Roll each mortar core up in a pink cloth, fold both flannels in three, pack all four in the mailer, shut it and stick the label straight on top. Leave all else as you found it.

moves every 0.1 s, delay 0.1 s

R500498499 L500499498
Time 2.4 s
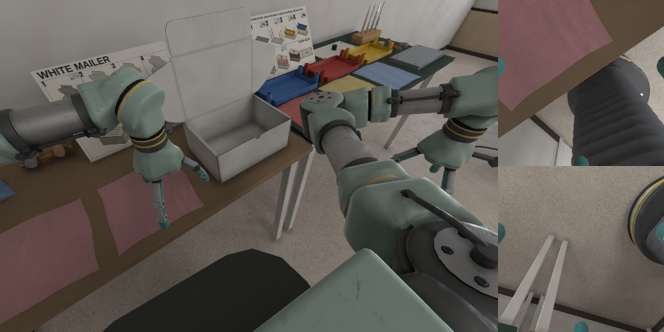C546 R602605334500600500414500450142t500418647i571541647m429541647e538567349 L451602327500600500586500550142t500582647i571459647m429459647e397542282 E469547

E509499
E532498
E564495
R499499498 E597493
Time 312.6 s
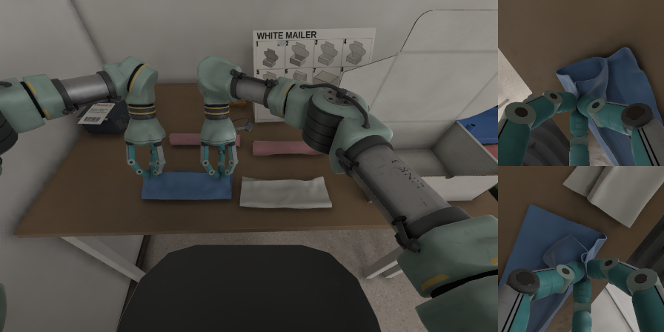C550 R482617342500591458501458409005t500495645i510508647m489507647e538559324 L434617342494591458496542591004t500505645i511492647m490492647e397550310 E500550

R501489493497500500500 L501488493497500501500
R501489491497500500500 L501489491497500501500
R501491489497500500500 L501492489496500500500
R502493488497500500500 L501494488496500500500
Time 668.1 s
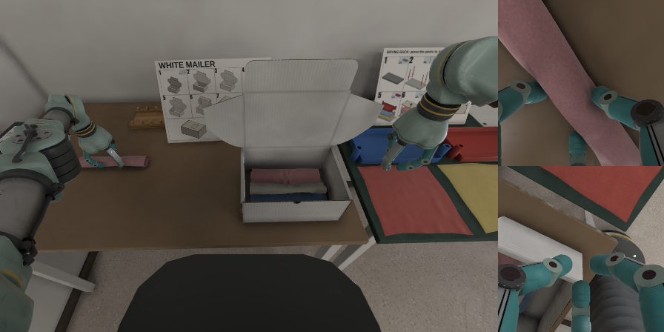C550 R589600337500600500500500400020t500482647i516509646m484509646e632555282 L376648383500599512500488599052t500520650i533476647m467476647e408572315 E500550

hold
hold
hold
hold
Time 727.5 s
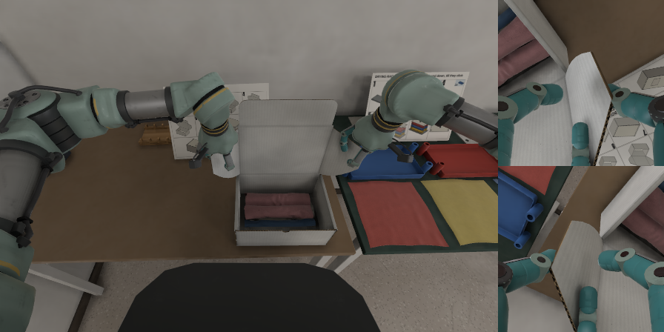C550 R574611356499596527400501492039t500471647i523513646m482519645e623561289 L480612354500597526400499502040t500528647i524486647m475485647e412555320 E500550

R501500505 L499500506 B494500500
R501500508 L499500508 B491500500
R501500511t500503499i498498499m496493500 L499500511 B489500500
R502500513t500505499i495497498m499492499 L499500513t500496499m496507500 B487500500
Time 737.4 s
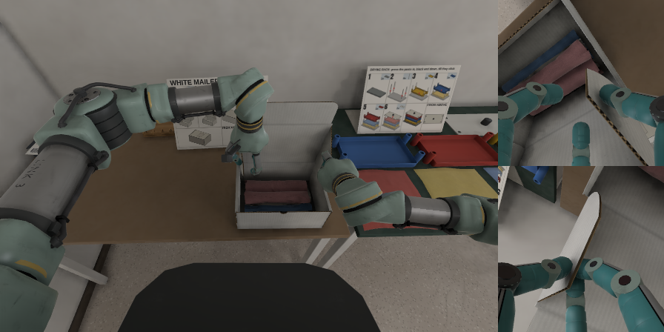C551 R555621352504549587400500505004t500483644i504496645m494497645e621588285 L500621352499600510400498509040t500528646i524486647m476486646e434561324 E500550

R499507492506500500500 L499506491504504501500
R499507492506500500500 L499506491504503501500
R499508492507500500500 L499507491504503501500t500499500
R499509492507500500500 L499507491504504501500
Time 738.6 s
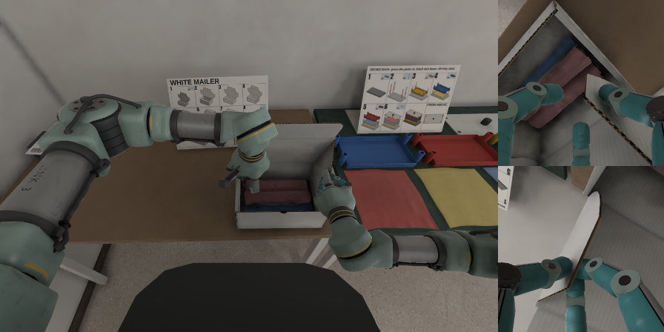C551 R555628345504526597400498505004t500483644i504496645m494497645e621599277 L500629344496597525403491521039t500527647i524486647m476486646e433565324 E500550

R499510495506500500500 L499508493504503502500
R499508496505500500500 L499506494504502502500
R498507497504500500500 L499505496503502501500t500499499
L499502497
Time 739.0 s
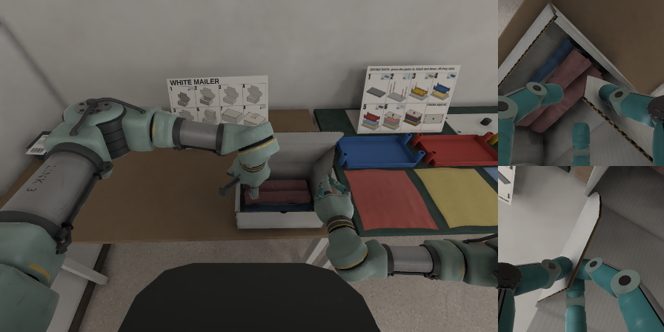C551 R556631344504519598400498505004t500483644i504496645m494497645e620602275 L500632343495595529404487524040t500528647i524486647m476486646e434566324 E500550

hold
R499501500
R499501500500500500500 Lt500499500
hold
hold
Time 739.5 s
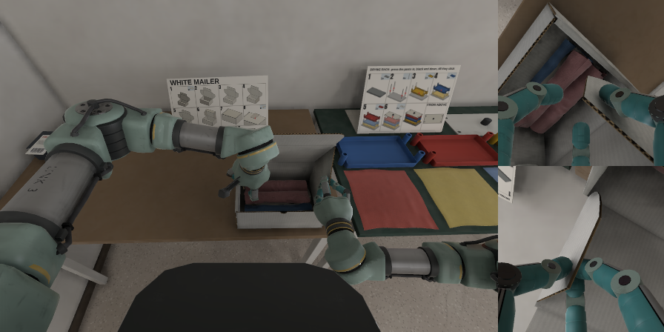C551 R555632343504517598400497505004t500483644i504496645m494497645e619603275 L500633342495595530404487525040t500528647i524486647m476486646e434566324 E500550

L499497499t500503499i504498499m497498500
L498495498500501501500t500513499i511494499m489494500
L497492497500502502500t500524499i518490500m483490500
L497490495500503502500t500528498i518489500m482489500
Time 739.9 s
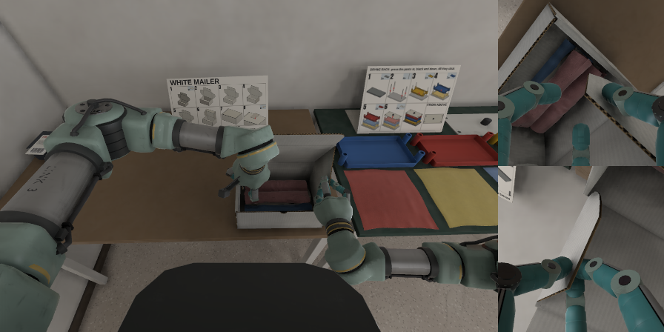C551 R555632343504517598400497505004t500483644i504496645m494497645e619603275 L500632342495595530404487525049t500533646i528484646m472484647e434566324 E500550

L498485492500504502500t500522498
L498481489500505503500t500505500
L498477488500505503500t500495502
L498475487500506503500t500492502
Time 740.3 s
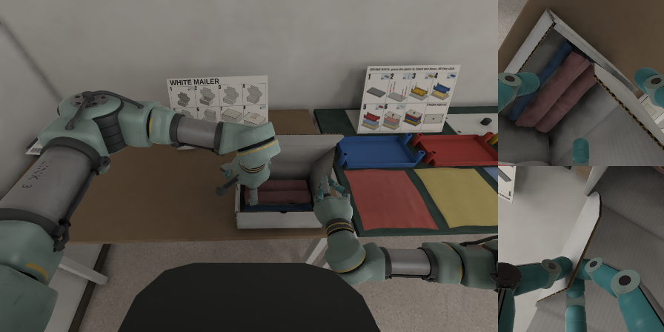C551 R555632343504517598400497505004t500483644i504496645m494497645e619603275 L499628340493595531406484530094t500561645i545474646m455474647e434562324 E500550

L497470486499508502500
L497465484497512501500
L496461483494515501500
L497460483492518501500
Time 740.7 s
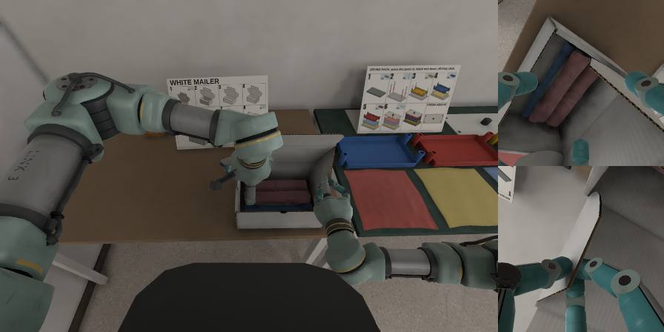C551 R555632343504517598400497505004t500483644i504496645m494497645e619603275 L499618335494595530410482539090t500553647i545473646m455473647e433554325 E500550

L497461485492520501500
L498462488492520501500
L499463493492520501500
L501462498492520501500
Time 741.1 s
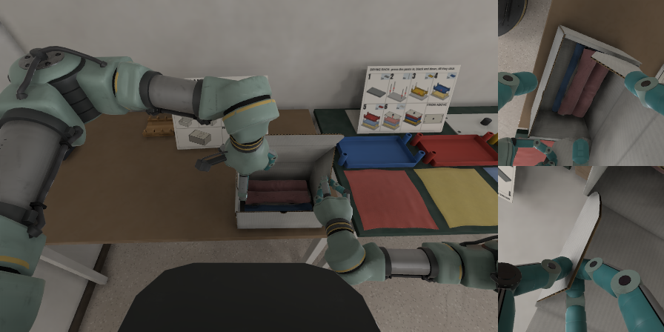C551 R555632343504517598400497505004t500483644i504496645m494497645e619603275 L498604330499597522422485560090t500553647i545473646m455473647e430544324 E500550

L506461503493521502500
L511461507494521502500
L517463511495521503500
L521468515496521503500
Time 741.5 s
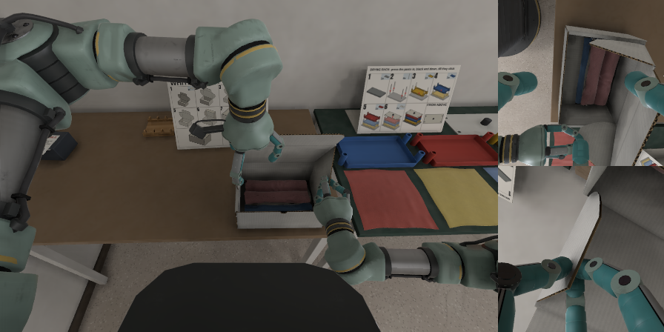C551 R555632343504517598400497505004t500483644i504496645m494497645e619603275 L501591330501599514440490579090t500553647i545473646m455473647e430535322 E500550

L524477519497521502500
L524486522497521502500
L524493526497520502500
L524497528497519501500
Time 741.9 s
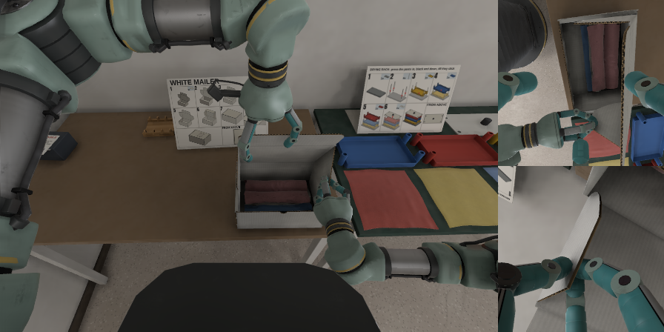C551 R555632343504517598400497505004t500483644i504496645m494497645e619603275 L509582337501600508462492592090t500553647i545473646m455473647e439527322 E500550

L524499530497517500500
L523499531498515500500
L520499528498512500500
L516500523499510500500
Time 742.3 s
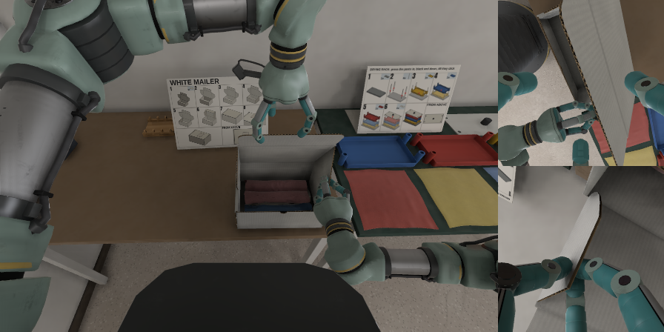C551 R555632343504517598400497505004t500483644i504496645m494497645e619603275 L518582347501600504483496598090t500553647i545473646m455473647e451526321 E500550

L512503518499508500500
L510505516500506500500
L509508514500505500500
L508510513500504500500
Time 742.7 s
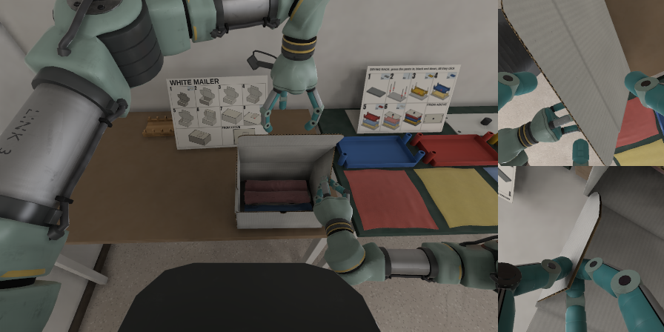C550 R555631345505517598400497505004t500483644i504496645m494497645e618602276 L523582357501600502494498600090t500553647i545473646m455473647e460526322 E500550

L506513511500504500500
L505514509
L503513505
L501511503500501500500
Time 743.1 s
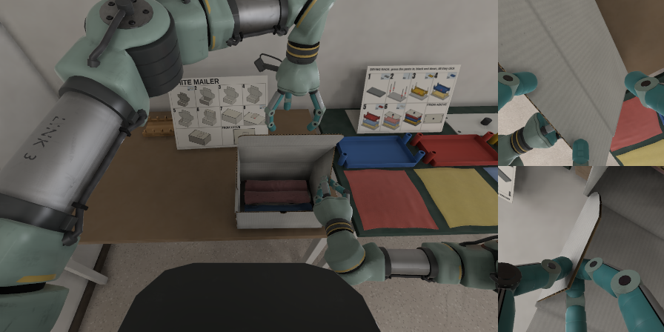C550 R555631345505517598400497505004t500483644i504496645m494497645e618602276 L526586361500600501499499600090t500553647i545473646m455473647e466529322 E500550

hold
L499502500
hold
hold
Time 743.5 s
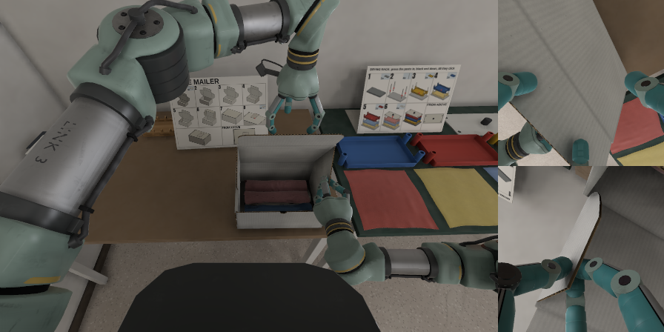C550 R555631345505517598400497505004t500483644i504496645m494497645e618602276 L526589362500600501500499600090t500553647i545473646m455473647e467532322 E500550

L498499497
L498500495
L498501492
L498503491
L499504490
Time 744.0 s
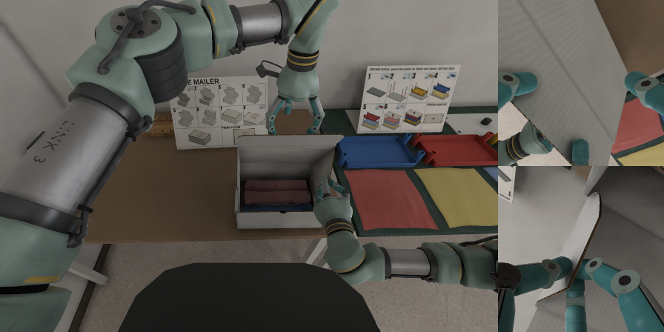C550 R555631345505517598400497505004t500483644i504496645m494497645e618602276 L526590361500600501499499600090t500553647i545473646m455473647e466532323 E500550

L498505490499500500500
L499505490
Ri473490479 L499506491498500500500
L499507491
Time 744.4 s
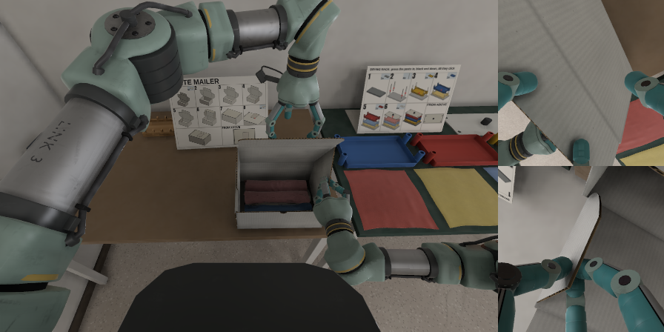C550 R555631345504517598400497505004t500483644i504496645m494497645e618602276 L526591358500600501499499600089t500553647i545474646m454474646e464532323 E500550

L499507491498500500500
L499508491i501499501
L499508491
L499509492499500500500m499497501
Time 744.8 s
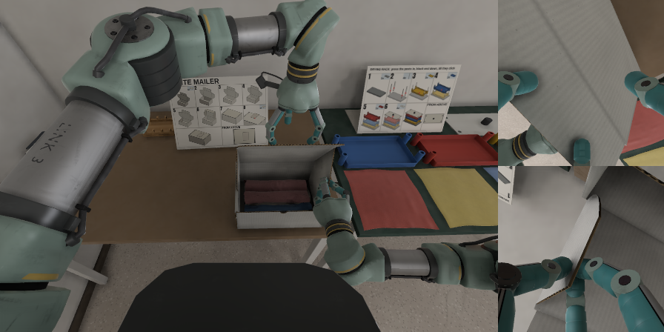C551 R554632345504518598400497505004t500483644i504496645m494497645e618602276 L526594356500600498499502600089t500553647i546474646m455475646e463534323 E500550

L498510492
L498511493499500500500i500498500m498496501
L498511493499500500500i500498500
L499512494499500500500
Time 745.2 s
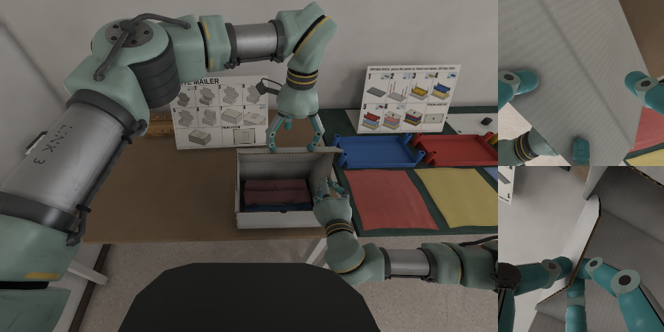C551 R554632345504518598400497505004t500483644i504496645m495497645e618602276 L526596354501600497499503600089t500553647i546474647m455474647e462535324 E500550

L499512495499500500500m498497500
L499512496m498497500
L499511496499501500500
L499510497
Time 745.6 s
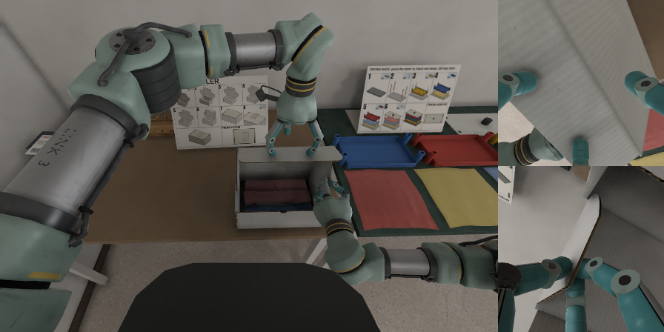C551 R555631345504517598400497505004t500483644i504496645m495497645e618602276 L526600353501600495499505600090t500553647i546473647m455473647e462538324 E500550

L499508497
L499505498500500500500m498498500
Lm498498500
hold
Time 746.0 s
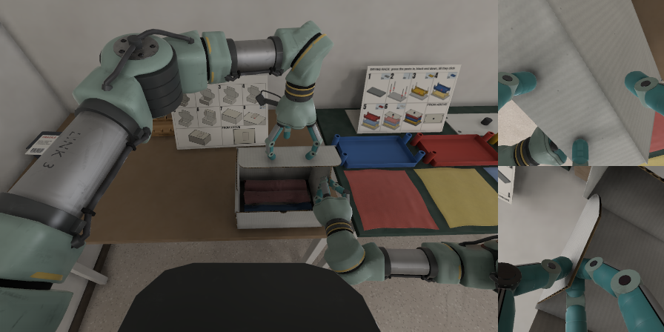C551 R555631345504517598400497505004t500483644i504496645m495497645e618602276 L526603352501600494500506600090t500553647i546473647m454473647e462540325 E500550

Lm498499500
L498501498i501500500
hold
L498502498i501500500
L498504498m498500500
L499507498
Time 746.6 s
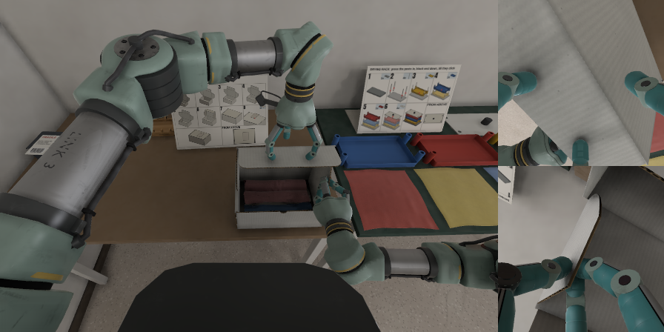C551 R555631345504517598400497505004t500483644i504496645m495497645e618602276 L526603352501600494499506600091t500553647i546473646m454473646e462540325 E500550

L499509498500500500500i501500501
L499510498
L498510498499500500500i501500501m499500501
L498510499
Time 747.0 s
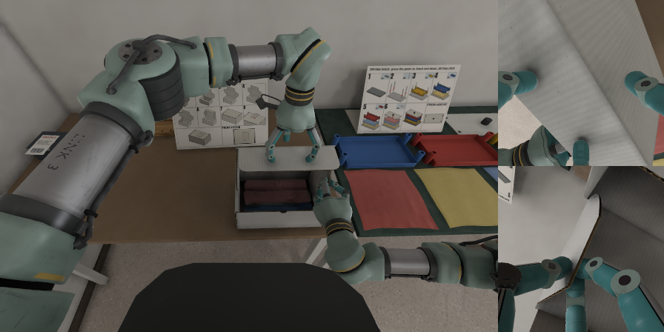C551 R555631345504517598400497505004t500483644i504496645m495497645e618602276 L526605352500600493499507600091t500553647i546474647m453473647e463541325 E500550

L498510499499500499500m501501501
L498510500498500499500m502501500
L498510501498500499500
L498510503497500499500i500499500
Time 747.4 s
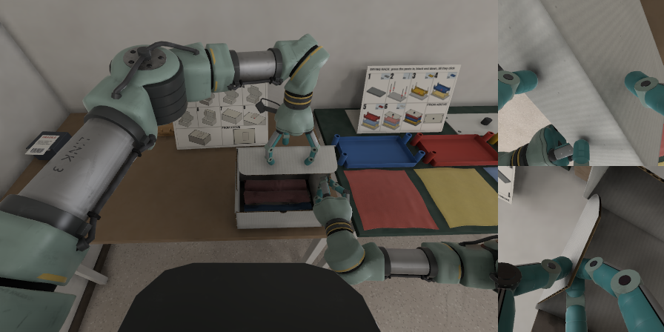C551 R554631345504517598400497505004t500483644i504496645m495497645e618602276 L526608352500600491499509600091t500553647i546474647m453473647e463543325 E500550

L499509504497500499500m501500499
L499509504497500499500
R499498499 L498508504497500499500
L498508505496500499500m501501500
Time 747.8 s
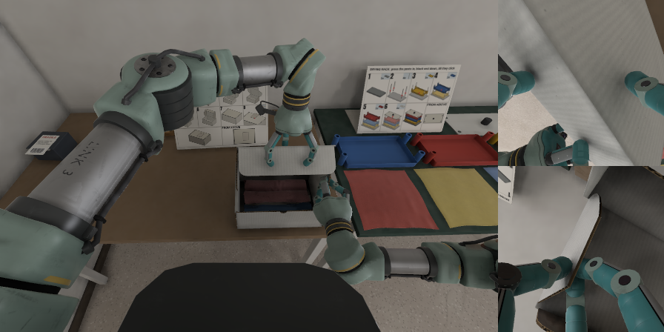C550 R555631345504517598400497505004t500483644i504496645m495497645e618602276 L526611354500599486499514599092t500553647i547472646m454473646e466546325 E500550

L498508505496500499500i499502501
L498507504497500500500i499503501
L498505503498500500500i498504501
L498503502
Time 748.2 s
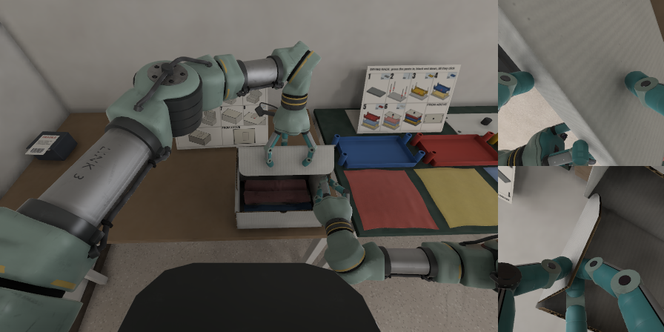C550 R555631345504517598400497505004t500483644i504496645m494497645e618602276 L526614355500598481499519598092t500553647i547471647m454473646e469548324 E500550

hold
Li498505500
Lm501502501
Li497506500
